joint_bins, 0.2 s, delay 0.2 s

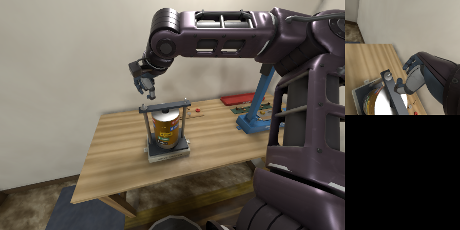R joints 134 41 -107 113 98 -63 49, 464 -58 292, 0 1 -100, 91 42 0, 15, tips 14 20 91, 14 59 92, 5 36 62, -8 33 55, -18 33 50. Torso joints 574. Base. Head -20 42. Camera 129 -30 502, 70 -25 -67, -34 -94 0

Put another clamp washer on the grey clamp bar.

113 139 124 111 133 139 83 50 128 128 128 128 128 128 128 128 128 128 128 128 128 128 128 128 128 128 128 128 128
